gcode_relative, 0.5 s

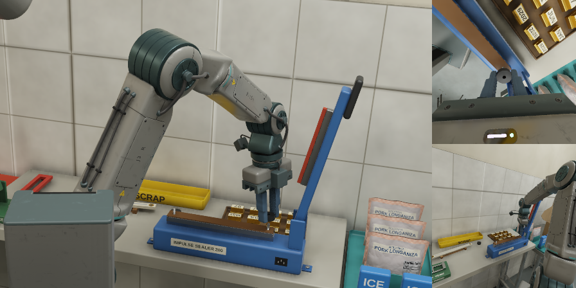R 313 -390 963, -4 -10 -99, 58 -81 6, 26. Base. Camera -885 -93 1602, 92 -13 -36, -12 -99 5

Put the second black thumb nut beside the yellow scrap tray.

G91 G1 X70.7 Y41.0 Z14.8 A0.7 B-0.4 C-13.9 S0.4
